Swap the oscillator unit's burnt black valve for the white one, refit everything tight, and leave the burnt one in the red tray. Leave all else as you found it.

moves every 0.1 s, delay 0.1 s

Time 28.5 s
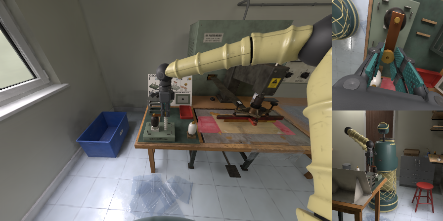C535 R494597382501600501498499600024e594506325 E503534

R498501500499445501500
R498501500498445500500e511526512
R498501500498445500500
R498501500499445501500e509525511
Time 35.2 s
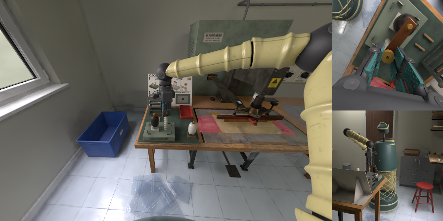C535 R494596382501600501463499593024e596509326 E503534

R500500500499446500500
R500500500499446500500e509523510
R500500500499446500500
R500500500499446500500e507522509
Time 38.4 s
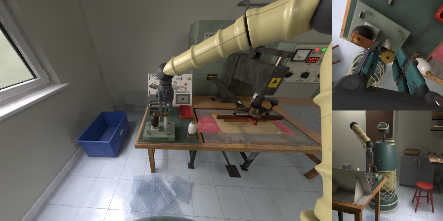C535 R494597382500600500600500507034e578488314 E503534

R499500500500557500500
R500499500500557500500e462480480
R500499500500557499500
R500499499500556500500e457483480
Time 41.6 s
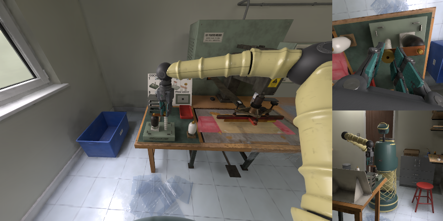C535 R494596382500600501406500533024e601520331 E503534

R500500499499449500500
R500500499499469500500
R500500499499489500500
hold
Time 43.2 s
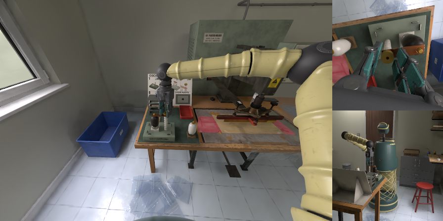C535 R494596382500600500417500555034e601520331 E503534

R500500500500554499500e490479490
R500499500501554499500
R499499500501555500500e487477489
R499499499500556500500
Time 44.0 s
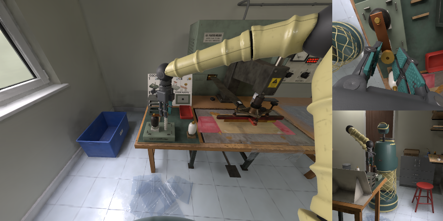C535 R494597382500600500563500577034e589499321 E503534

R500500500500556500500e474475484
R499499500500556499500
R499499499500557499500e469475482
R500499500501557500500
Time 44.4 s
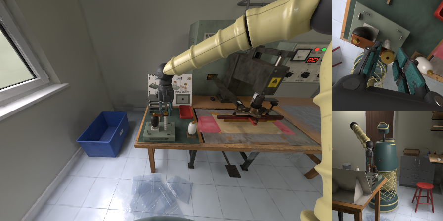C535 R494596382500600499600500503034e578488314 E503534

R501500500501557500500e466477480
R500499499500557500500
R499499499500556500500e459481480
R499499500500556500484
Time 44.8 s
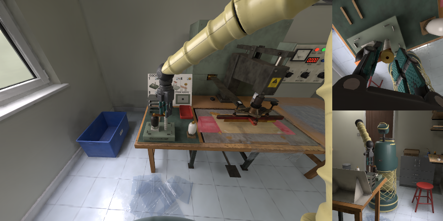C535 R494597382500600500567500426034e563478305 E503534

R500499500500542500500e468489485
R500499500501519499500
hold
hold
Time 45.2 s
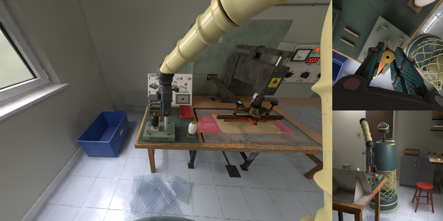C535 R494596382500600500524500403025e549473299 E503534

R500500500500484500491
R500500500500462500500e533511515
R500500500499447501500
R500500500499443501500
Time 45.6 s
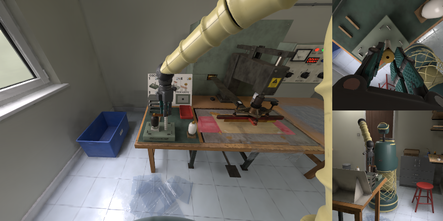C535 R494596382501600500558500418024e555474301 E503534

R500500500499443501500e543523523
R500500500499443500500
R500500500499442500500e538527522
R500500500499442500500
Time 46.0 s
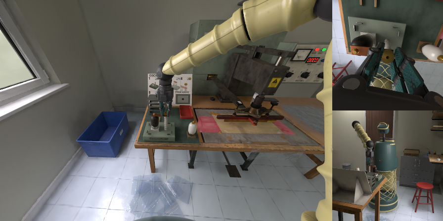C535 R494596382501600500598500480024e572483310 E503534

R500500500499443501500e532529520
R499500500499444501500
R499500500499443500500e526529518
R499500500499443500500
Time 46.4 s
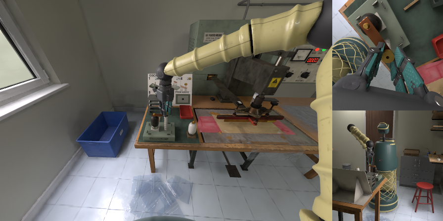C535 R494596382501600500579499561024e585494318 E503534

R499500500499443501500e522529516
R499500500499443501500
R499500500499444501500e517528514
R499500500499445501500
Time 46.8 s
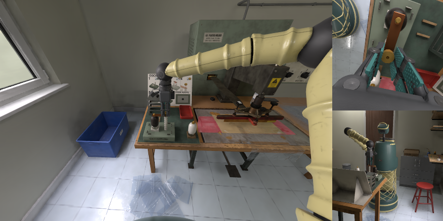C535 R494596382501600501495499600024e594506325 E503534

R499500500499446501500e513526512
R499500500499446500500
R499500500499446500500e510524510
R499500500499446500500
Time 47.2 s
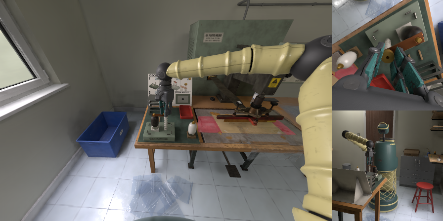C535 R494596382500600501431499572024e600516329 E503534

R500500500499446500500e508524510
R500500500499446500500
R500500500499452500500e505518507
R500500500499472500500
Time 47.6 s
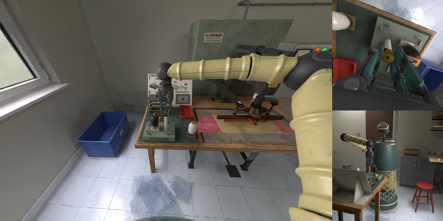C535 R494596382500600501400500490024e603526333 E503534

hold
hold
R500500500500500500515
R500500500500500500511
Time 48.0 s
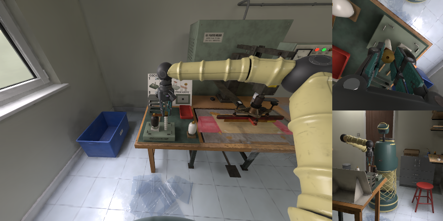C535 R494596382500600500403500474024e604528334 E503534

hold
R499500499
R499500499500501500500
R499500499500517499500
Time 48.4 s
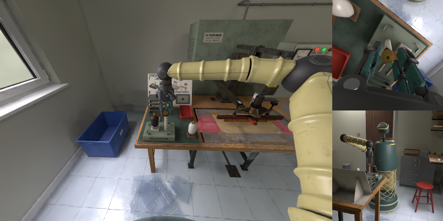C535 R494596382499600500403500474035e604528334 E503534

R500500500500538499500e495487496
R499499500500551500500
R500500500500554500500e494481492
R500499500501554500500
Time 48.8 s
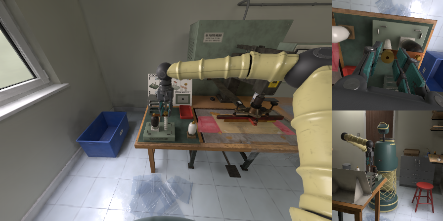C535 R494596382500600500405500532035e602523332 E503534

R500499500501554500500e492479491
R500499499500554500500
R500500499500554500500e489479491
R499500500500554499500
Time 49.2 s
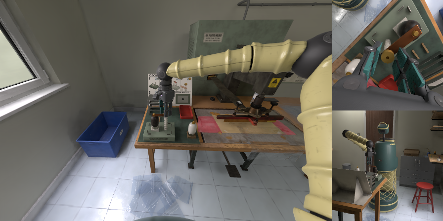C535 R494596382500600500458500591035e599514328 E503534

R499500500500554500500e486477489
R499499500501555500500e486477488
R501499500501556500500
R500499500500556500500e481474486
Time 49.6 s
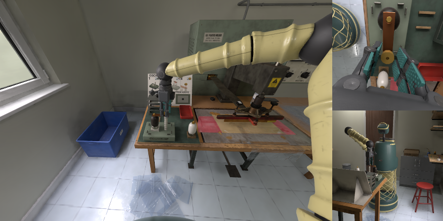C535 R494596382500600500538500592035e593504324 E503534

R499499499500556500500
R500500500500557499500e476474484
R500499500500557499500
R500499500500557500500e471475482
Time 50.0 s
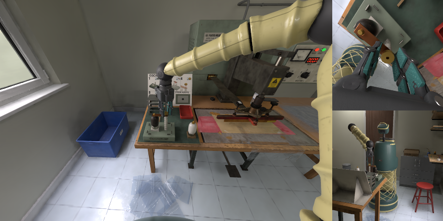C535 R494596382500600500595500532035e583493317 E503534

R499499500501557500500
R500500499501556500500e467476481
R500499499500556500500
R500499500500557500500e462480480
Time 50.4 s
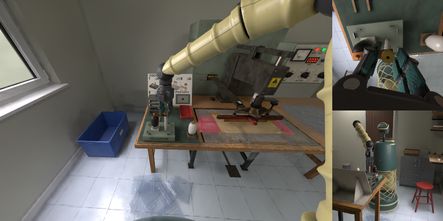C535 R494596382500600500586500450035e570482309 E503534

R499499500500557499500
R499500500500549499484e462485482
R500500500501528500500
hold
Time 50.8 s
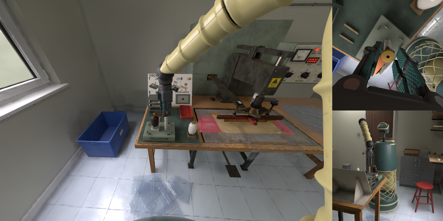C535 R494596382500600500528500404027e553474301 E503534

R501500500500501500500
R500500500500492500500
R500500500500471500491e523508511
R500500500500452500500
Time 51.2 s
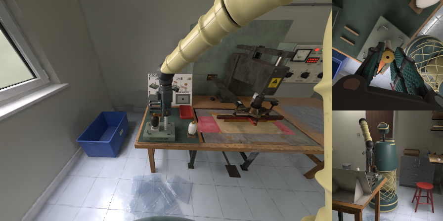C535 R494596382500600500529500404024e552473300 E503534

R500500500500444500500e543519521
R500500500499442500500
R500500500499442500500e541525522
R500500500499443501500
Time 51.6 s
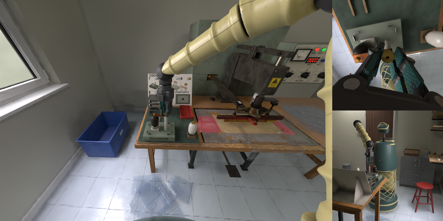C535 R494596382500600500592500461024e568480308 E503534

R500500500499443501500e535528521
R499500500499443500500
R499500500499443501500e529529519
R499500500499443501500
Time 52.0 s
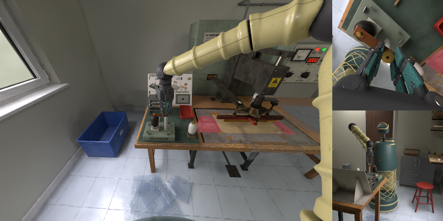C535 R494596382501600500594499535024e582491316 E503534

R499500500499443501500e524529517
R499500500499443501500
R499500500499444501500e520528515
R499500500499446501500
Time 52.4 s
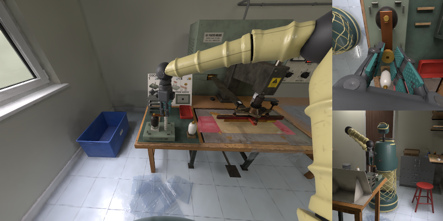C535 R494596382501600500525500597024e592503323 E503534

R499500500499446501500e516527512
R499500500499446501500
R499500500499446501500e512525511
R499500500499446500500
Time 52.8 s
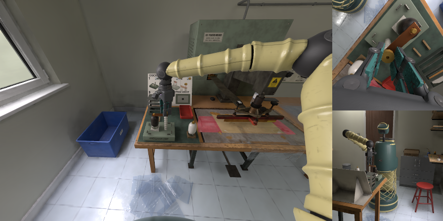C535 R494595382500600500447500585024e598513328 E503534

R499500500499446500500e509523510
R499500500499446500500
R500500500499445500500e508522509
R500499499499446500500
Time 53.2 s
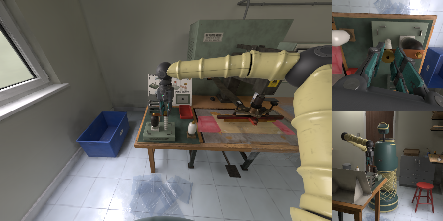C535 R494595382500600500402500519024e602523332 E503534

R500499500499462500500e504515506
R500499500500484500500
hold
hold
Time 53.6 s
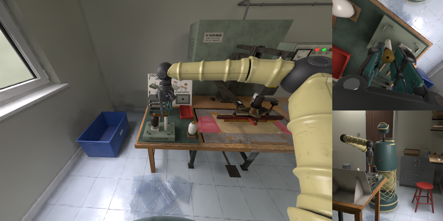C535 R494596382500600500403500475024e604529335 E503534

R500500500500500500500
hold
hold
hold
R500500500500500500500
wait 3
R500500500500500500514
R500500500500500500511
hold
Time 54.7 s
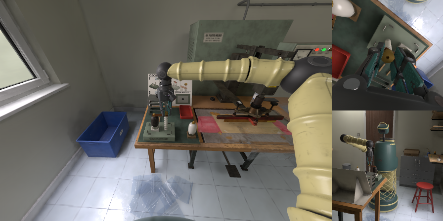C535 R494596382500600500404500474025e604529335 E503534

hold
R499500499500502500500
R499500499500517500500
R500499500500536500500e497488495
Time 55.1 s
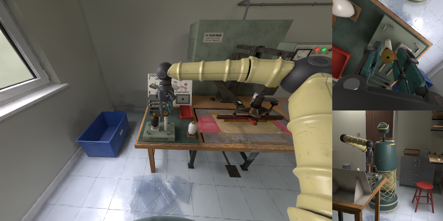C535 R494596382500600500403500475035e604529335 E503534

R499499500500547500500
R499500500500551500500e494482493
R500500499500552500500
R500499500501553500500e493480492
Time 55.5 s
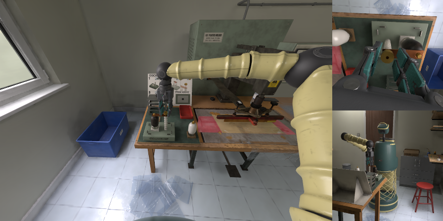C535 R494596382500600500404500528035e602522332 E503534

R500499500501553500500
R500500500500553500500e490479491
R500500499500554500500e488478490
R500499500500555500500e487477489
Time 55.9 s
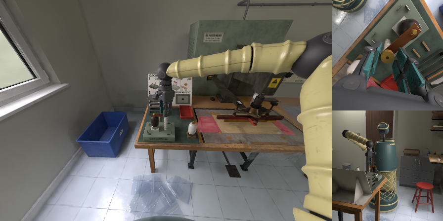C535 R494596382500600500462500593035e598513328 E503534

R500499500500555499500e485476488
R499500500500555499500
R499500500501555500484e483475487
R500499500501539500500
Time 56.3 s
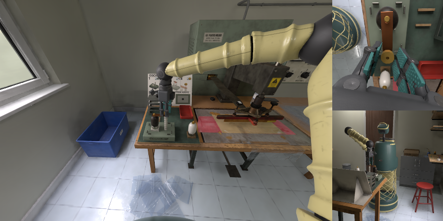C535 R494596382500600499543500590035e591503323 E503534

R501499500500516500500
hold
hold
R500500499500483500492
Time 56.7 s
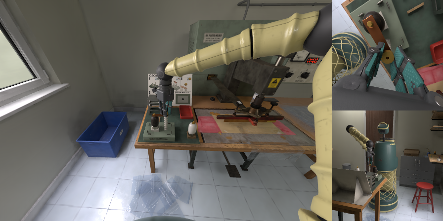C535 R494596382500600500572500570024e589498320 E503534

R500500499500461500500e514519510
R500500500500448500500
R500500500499444500500e517527514
R500500500499444500500
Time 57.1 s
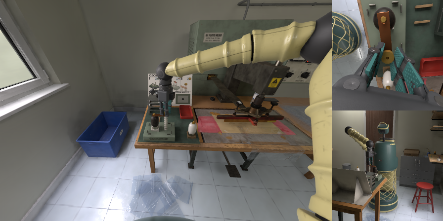C535 R494596382500600500541500591024e593504323 E503534

R500500500499445501500e515526512
R500500500499445501500e514527512
R500500500499446500500
R500500500500447500500e510523510
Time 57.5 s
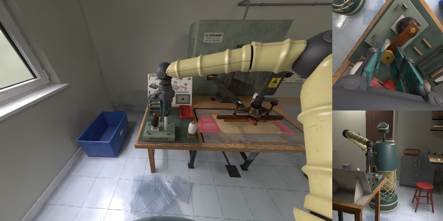C535 R494596382500600500451500587024e599515329 E503534

R500500500500447500500
R500499500499447500500e507522509
R500498500499447500500
R499497500499449500500e505518507
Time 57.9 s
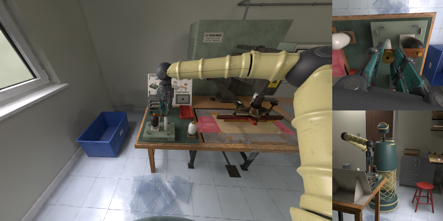C535 R494596382500600501406500535024e602524333 E503534

R499497500500466500500
R500499500500486500500
hold
hold
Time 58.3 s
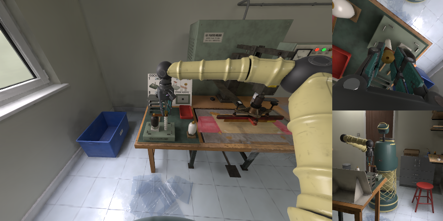C535 R494595382500600500403500475024e604529334 E503534

R499493501
R500487502500502500500
R501489509500512500500
R503495517500523500500e496495500
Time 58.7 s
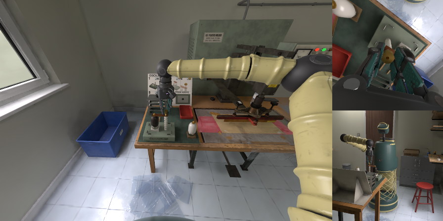C535 R494592383500600500403500476024e604528334 E503534

R505499525500532500500e494496501
R506501529501537500500e491495501
R506502529501539500500e490494501
R506504528501539499500e489494502
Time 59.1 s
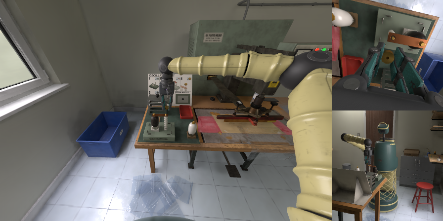C535 R496591392500600499402500520024e601525334 E503534

R505508526501539499500e489495503
R504514523501539500500e489497503
R504523521501539500500e490501504
R505533520501539500500e490505507
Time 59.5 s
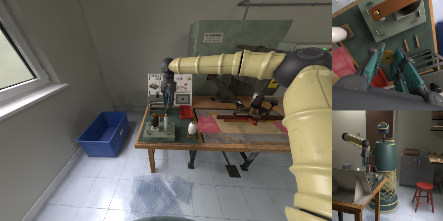C535 R498595404500600500430500571024e596524336 E503534

R504543517501539499500e490509509
R502549512501537500500e490510509
R501549508501531500500e492513509
R501545505501523500500e494514509
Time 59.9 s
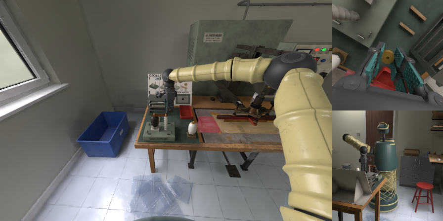C535 R500613411500600500481500598024e591527339 E503534

R501543502500513500500e496516509
R500538500e497516508
R500527500e497512506
R500516500e499507503
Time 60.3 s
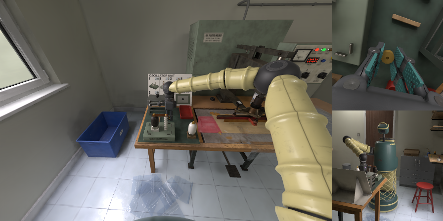C535 R500630413500600499503501600024e589534343 E503534

R500507499e500504502
hold
hold
hold
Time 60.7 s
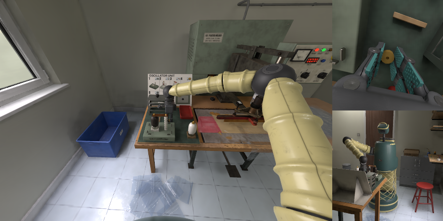C535 R500636413500600500503500600024e589536344 E503534

R500501500500500500515
hold
hold
hold
R499495499
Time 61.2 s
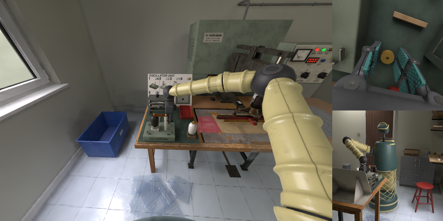C535 R500636413500600500503500600039e589536344 E503534

R499488500
R500476500
R500462500e503484492
R498449497e503479489
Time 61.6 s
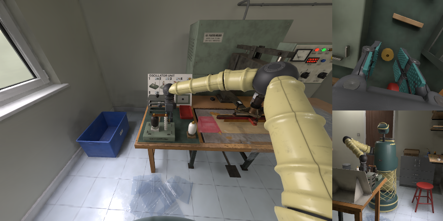C535 R500631413500600500503500600039e589533343 E503534

R496443492e502474487
R492441487e500471485
R488444480e499471484
R484450472e499472484
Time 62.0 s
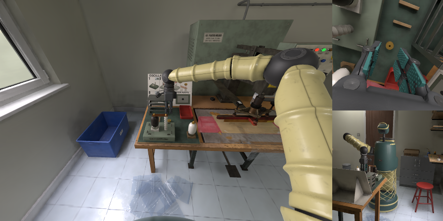C535 R498607410500600500503500600039e590523337 E503534

R481457464e499473484
R479469458e498476485
R479485456e498482488
R481496462e497488492
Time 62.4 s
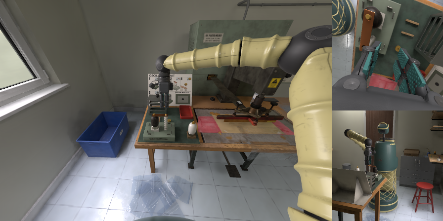C535 R491589395500600501503499600039e590511330 E503534

R487500474
R493501486
R497501495
hold
